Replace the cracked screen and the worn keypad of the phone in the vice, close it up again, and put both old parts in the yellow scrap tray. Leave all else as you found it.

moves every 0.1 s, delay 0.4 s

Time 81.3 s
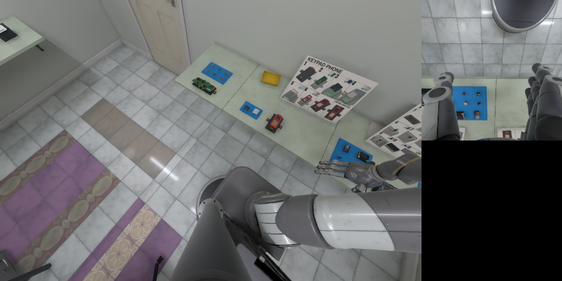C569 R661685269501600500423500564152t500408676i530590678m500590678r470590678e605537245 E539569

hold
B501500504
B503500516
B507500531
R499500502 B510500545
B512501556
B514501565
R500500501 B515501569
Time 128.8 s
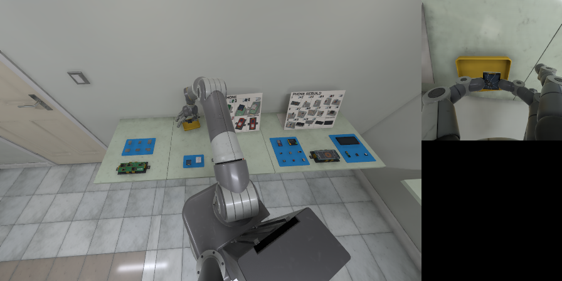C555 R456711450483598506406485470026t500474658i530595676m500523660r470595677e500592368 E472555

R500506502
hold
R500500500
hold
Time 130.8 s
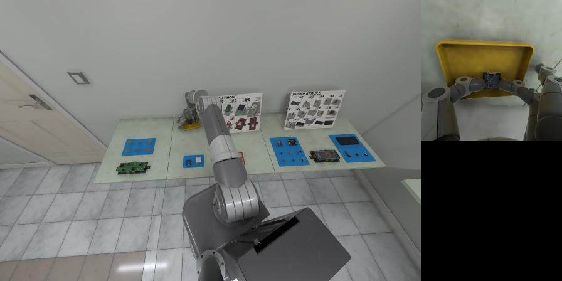C555 R454727457481598507406485469026t500474658i530595676m500523660r470595677e498610371 E472555

Rt500501499m500498499
Rt500499500m500501500
Rt500498500m500502500
Rt500496500m500504500
hold
Rm500502500
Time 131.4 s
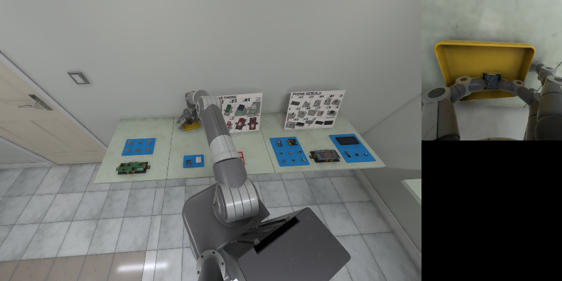C555 R454727457482598507406485469026t500474658i530595676m500523661r470595677e497610371 E472555

R501501500t500497501
hold
hold
hold
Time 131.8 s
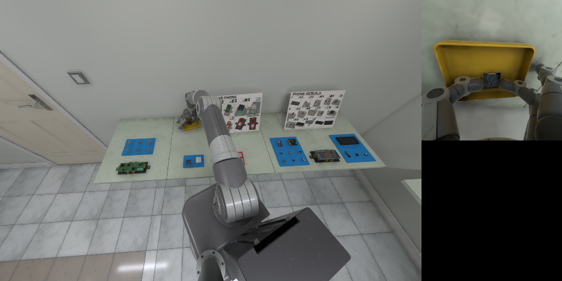C555 R454727456482598507406485469032t500471658i530595676m500527661r470595677e497610371 E472555

R500494500
R500486500t500497501
R501477500t500500501i500510495r500510495
R501473497t500501500i500517491r500517491
R501472485499501499500t500502499i500519488r500522486
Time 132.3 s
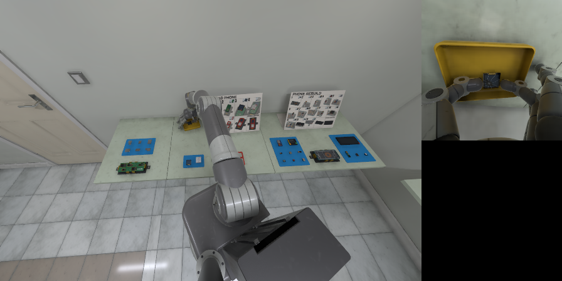C555 R454727456482598507406485469033t500470658i530595676m500527661r470595677e498609371 E472555

R501476470499502498500i500516489r500519487
R500484460499503497500i500514490
R500493454498504497500r500508493e490460482
R501500451498505496500i500506495r500504496
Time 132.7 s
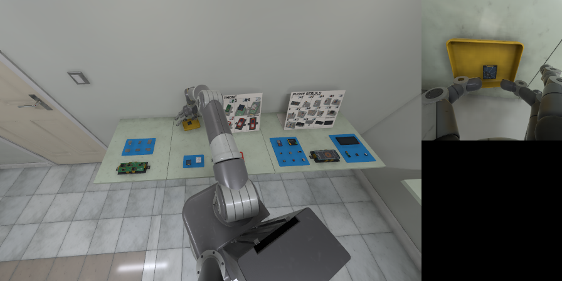C555 R455716453482598507406485470033t500470659i530609669m500527661r470610669e499597369 E472555

R503500450498505496500r500503497
R504498450497504496500
R504498452497504496500i500501499
R503498453498504496500r500505496
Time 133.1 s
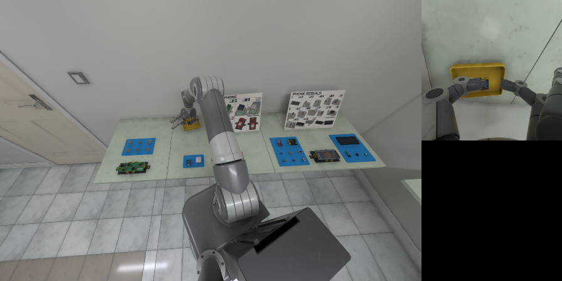C555 R455712434487599507404489476033t500471658i530623658m500527661r470621661e496578361 E472555

R502498452498504497500
R503500452498505497500
R504503453498505496500r500501499
R503502453497504496500
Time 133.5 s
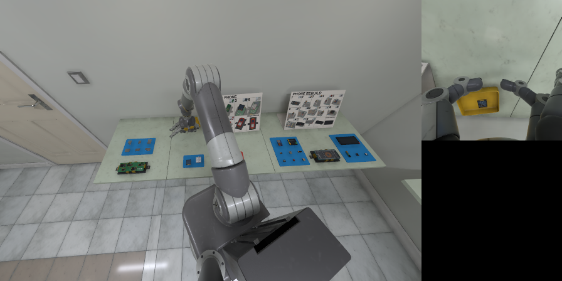C555 R457711413492600505402493483033t500471658i530624657m500527661r470622660e492565353 E472555

R502500453497504496500
R502501453498504496500
R502504454498505496500
R502509457
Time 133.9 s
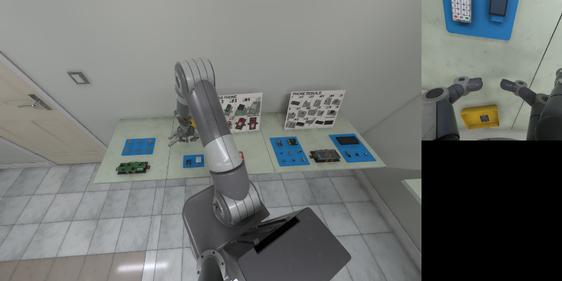C555 R458711392497600503401497490033t500471658i530624657m500527661r470625657e486557344 E472555

R504516461
R504520469
R501521478
R500517490
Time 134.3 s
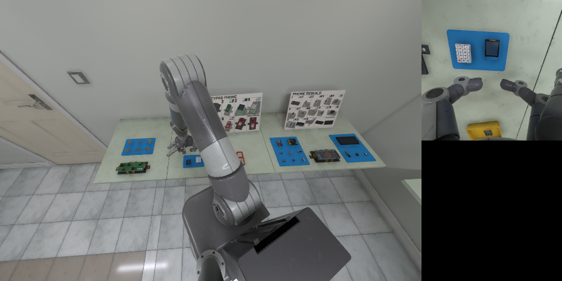C555 R459713372502600501400502496033t500471658i530624657m500527661r470625657e480553336 E472555

R500512498
R500506500
hold
hold
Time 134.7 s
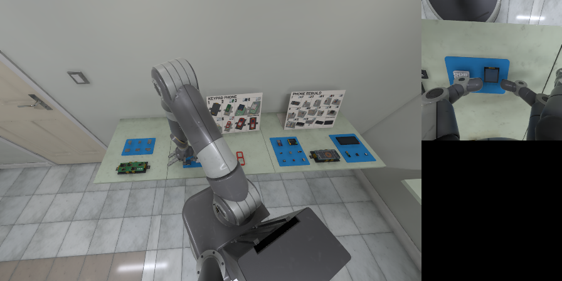C555 R460721362502600501400502496033t500471658i530624657m500527661r470625657e476556336 E472555

hold
R501501501
R501502501
R500502501
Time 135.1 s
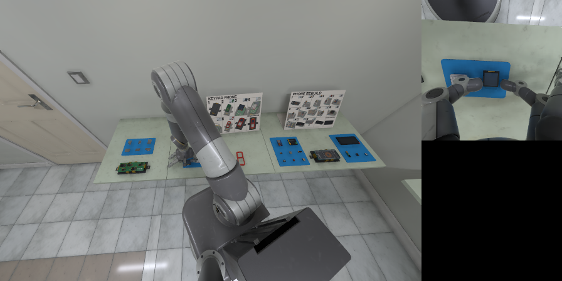C555 R460723362502600501400502496033t500471658i530624657m500527661r470625657e474559338 E472555

R500502501
R500503500
R500503500
R500503500
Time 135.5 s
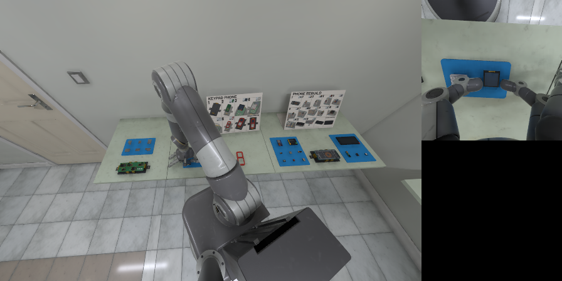C555 R460724362502600501400502496033t500471658i530624657m500527661r470625657e474559338 E472555

R501503501
hold
hold
hold
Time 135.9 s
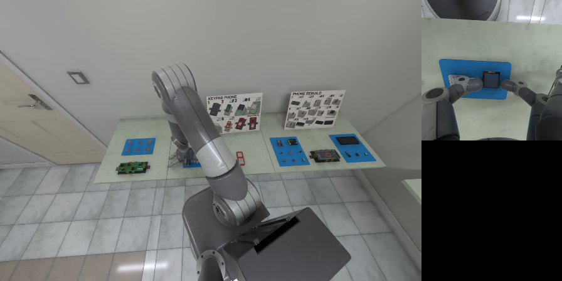C555 R460725362502600501400502496033t500471658i530624657m500527661r470625657e474560339 E472555

R500500499
hold
hold
hold
Rt500505500m500494499
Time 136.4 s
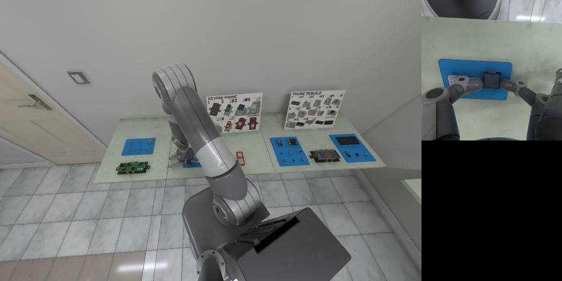C555 R460726362502600501400502496033t500471658i530624657m500527661r470625657e474561340 E472555

R501501501
hold
Rt500500501m500499500
Rt500500499i500499501m500497498r500498501
Rt500502498i500494505m500494497r500495504
Rt500504497i500493506m500492496r500493506
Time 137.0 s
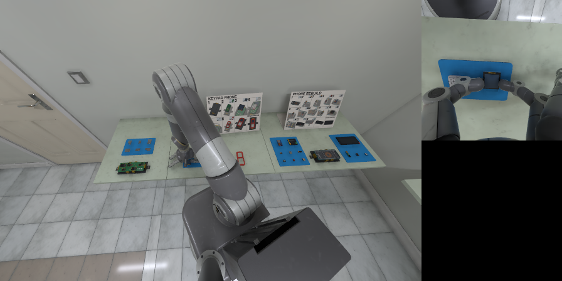C555 R460726362502600501400502496026t500474658i530624657m500523660r470625657e474561340 E472555

Ri500492506m500493497r500492506
Rt500505498i500492506m500492497r500492506
Ri500492506r500492506
Ri500492505r500492505
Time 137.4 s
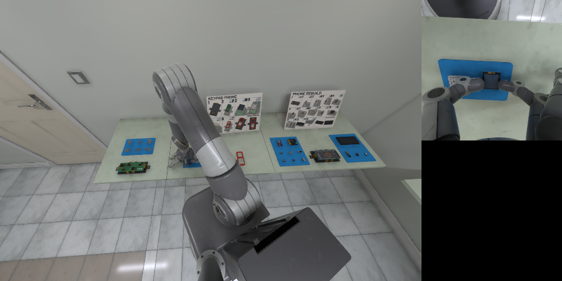C555 R460726362502600501400502496026t500473658i530620661m500522660r470621660e474561340 E472555

Ri500492505r500492505
Ri500492505r500492505
Ri500492505r500492505
Ri500492505r500492505
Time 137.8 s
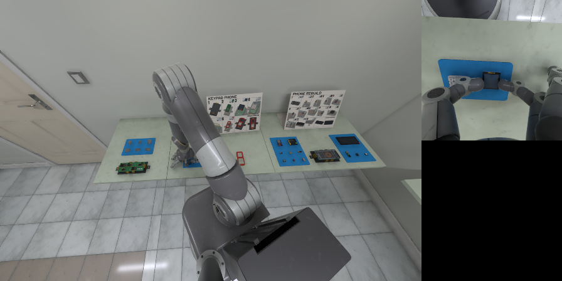C555 R460726362502600501400502496026t500473658i530612667m500522660r470613666e474561340 E472555

Ri500493504r500491504
hold
R501500500
R501499499
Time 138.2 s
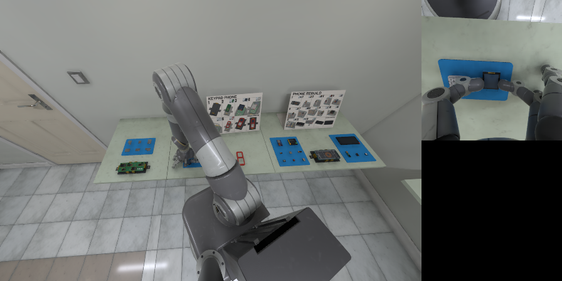C555 R460726363502600501400502496026t500473658i530603673m500522660r470603673e474561340 E472555

hold
R500498500
R500496501
R500495501
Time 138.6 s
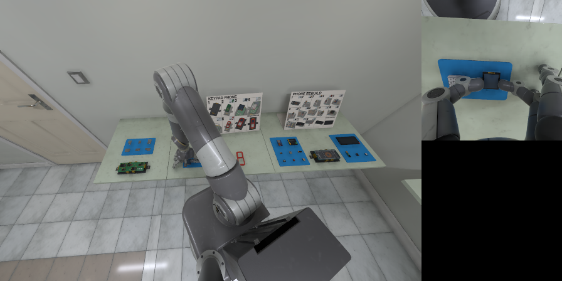C555 R460725362501600501400501496026t500473658i530599675m500522660r470597675e474560340 E472555

R500495500
R500494500
R500495500
hold
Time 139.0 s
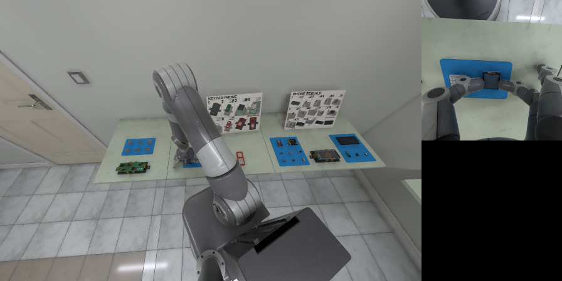C555 R460724362502600501400502496026t500473658i530598676m500522660r470596675e475559339 E472555

hold
hold
R500495500
R500489499
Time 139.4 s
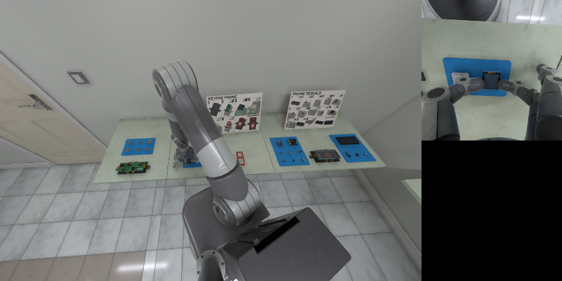C555 R460722362502600501400502496026t500473658i530597676m500522660r470596675e475558338 E472555

R501484499
R504482500
R513483503
R524488506
R532494508
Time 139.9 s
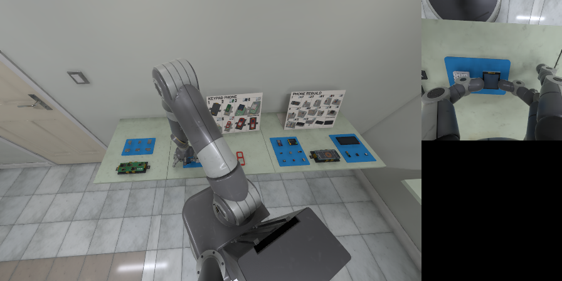C555 R460719362502600501400502496026t500473658i530597676m500522660r470596675e477554336 E472555

R536499510
R537500510
R536500510
R536500510500500499500
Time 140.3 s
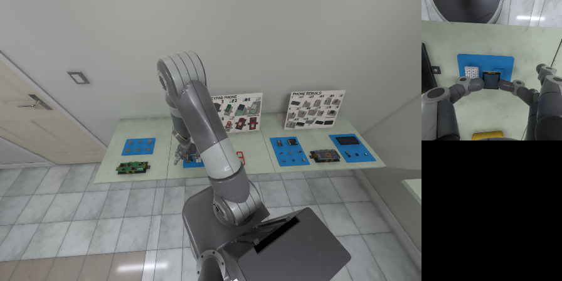C555 R468713364502600501400502496026t500473658i530597676m500522660r470596675e485550336 E472555

R536500510
R536499510
R537498509e523498506
R537499509
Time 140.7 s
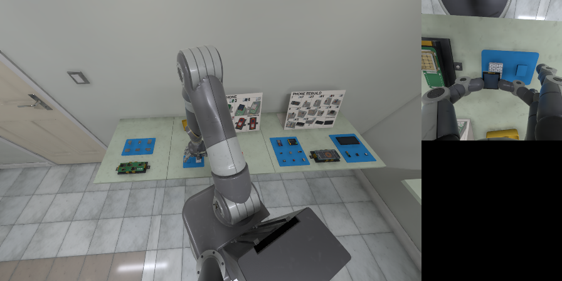C555 R484713368502600501400502496026t500473658i530597676m500522660r470596675e496549340 E472555

R535500509
R532500508
R529500506
R521506504
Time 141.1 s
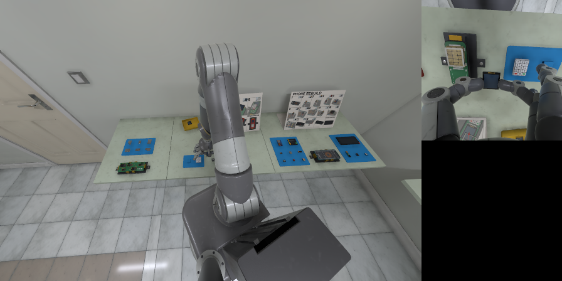C555 R500713372502600501400502496026t500473658i530597676m500522660r470596675e507549343 E472555

R512512502
R504514501
R500511501
hold
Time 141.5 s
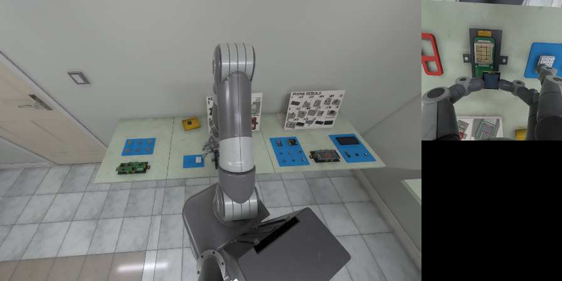C555 R513713375502600501400502496026t500473658i530597676m500522660r470596675e516550345 E472555

hold
R500500499
hold
hold
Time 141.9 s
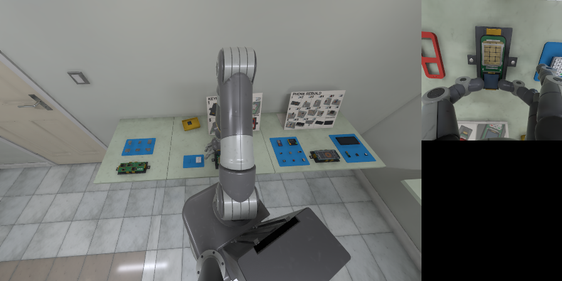C555 R515718376502600500400502496026t500473658i530597676m500522660r470596675e516553348 E472555

Rt500506497i500499500m500493498r500499501
R500501500
R500503500
R500503500t500505497i500498500m500492497
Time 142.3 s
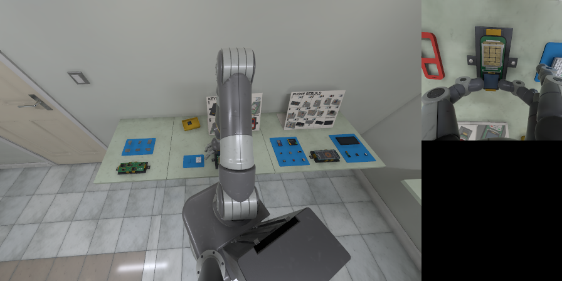C555 R515718376502600501400502496026t500473658i530597676m500522660r470596675e516553348 E472555

R500502499
R500502499
hold
hold
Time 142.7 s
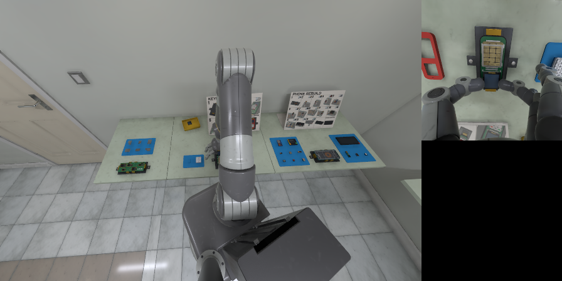C555 R515719376502600501400502496026t500474658i530596676m500523661r470595676e516554349 E472555

hold
R501500500500500502500
R501500501500500503500
hold
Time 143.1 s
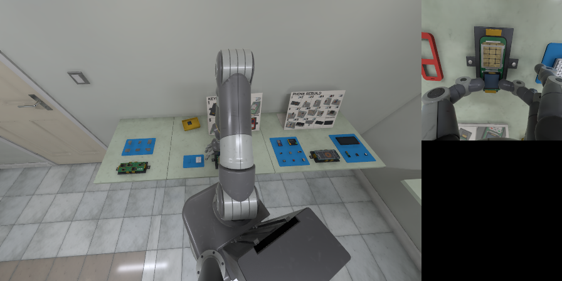C555 R515720375502600501400502496026t500474657i530594676m500523661r470595676e516555349 E472555

R500500500500500501500
hold
hold
hold
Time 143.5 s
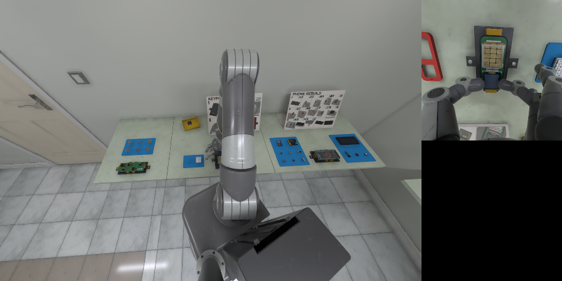C555 R515720376500600501400500496026t500474657i530594676m500523661r470595676e519555350 E472555

hold
R501500499
hold
R500500500
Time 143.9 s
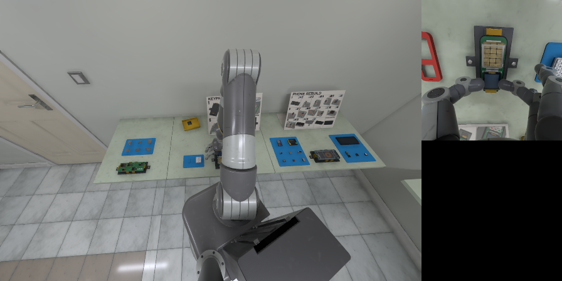C555 R516720376499600501400499496026t500474657i530594676m500523661r470595676e520555350 E472555

R499501501
hold
R501501500t500504498m500491495
R501501500
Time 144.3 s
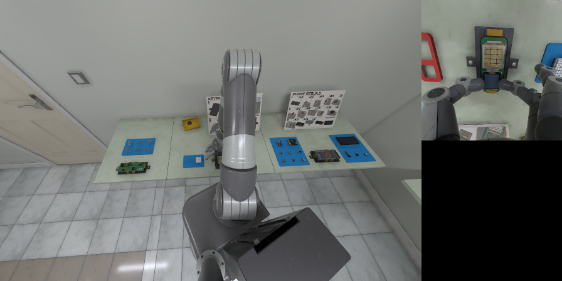C555 R516720375499600501400499496026t500474657i530594676m500523661r470595676e520555350 E472555

hold
hold
R500501500
hold
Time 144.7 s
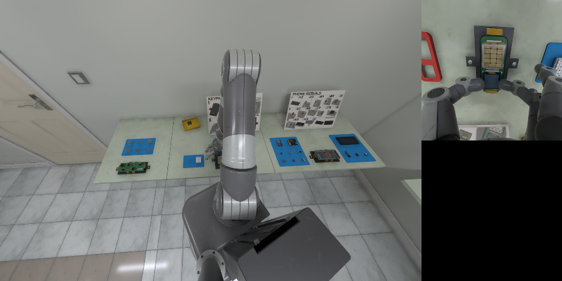C555 R516720376499600501400499496026t500474657i530594676m500523661r470595676e520555350 E472555

hold
hold
R500501499
hold
hold
hold
R499501500
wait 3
R499501500
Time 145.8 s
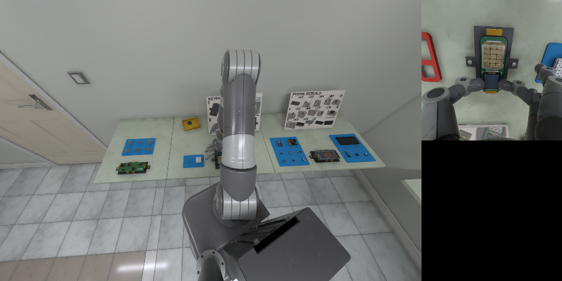C555 R516720376499600501400499496026t500474657i530594676m500523660r470595676e520555350 E472555

hold
R500502500
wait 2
Rt500504499m500494498
Rt500501500m500498500
Rt500499500m500501500
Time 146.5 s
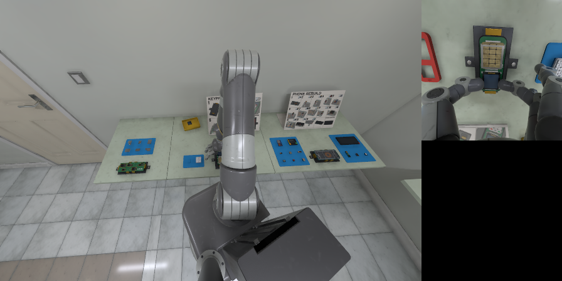C555 R515721376499600501400499496026t500473658i530594676m500522660r470595676e520555350 E472555

Rt500498500m500503500
Rt500497500
Rt500497500m500503500
Ri500502499m500503500r500502499
Rt500498500
Rt500498500m500501500
Rt500499500
Rt500501500
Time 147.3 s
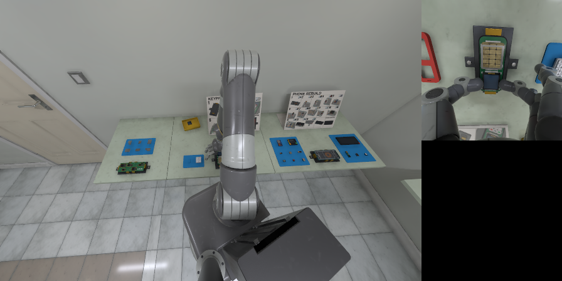C555 R515721376499600501400499496032t500470657i530595676m500526659r470595676e520556350 E472555

hold
Rm500501501
hold
R500498499
R500496499
R500494500i500510495r500510495
R500493500t500500501i500515492r500516491
R500493499i500521487r500516490
R500493497r500516489
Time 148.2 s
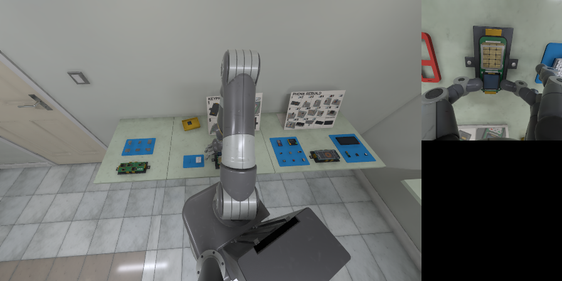C555 R515720375499600501400499496033t500471657i530596675m500527660r470596675e520555350 E472555

R500495496500500499500i500511492r500513491
R500497496i500507495r500510493
R500499497i500505496r500506495
Ri500505497
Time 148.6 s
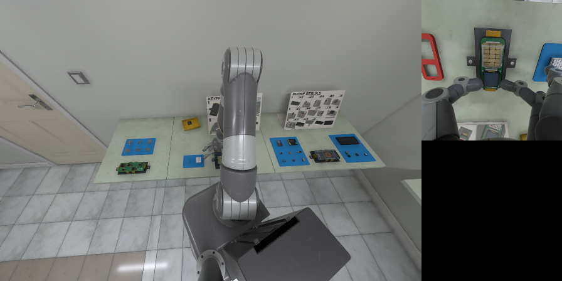C555 R515717375499600501400499496033t500470658i530615664m500527660r470613665e520552347 E472555

hold
Rr500503497
hold
R500500496
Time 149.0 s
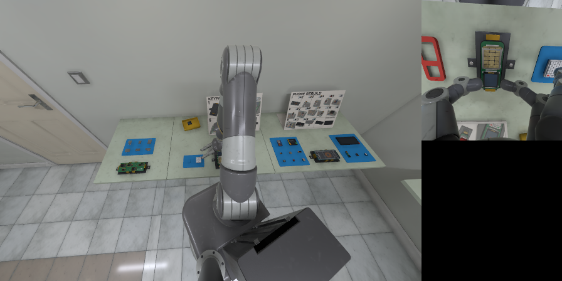C555 R515716373500600501400500496033t500470658i530622659m500527660r470623659e519551347 E472555

R500500492
R500499491500500499500
R501499490
R501500488
R502500488
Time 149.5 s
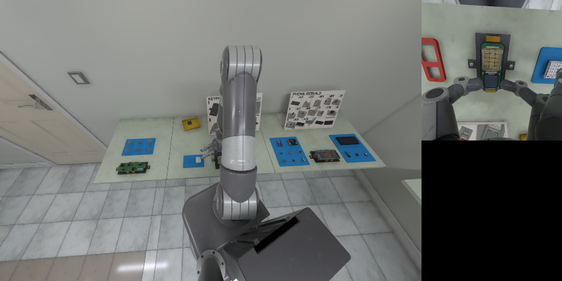C555 R515716372500600501400500496033t500470658i530624657m500527660r470622659e519551346 E472555

R502500487500500499500
R501501488
R500504491
R501507496
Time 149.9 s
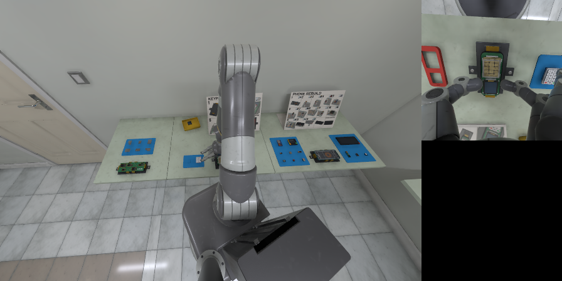C555 R516716367501600501400501496033t500471658i530624657m500527660r470622659e518550345 E472555

R501506499
R500504500
R500503500
R500502500
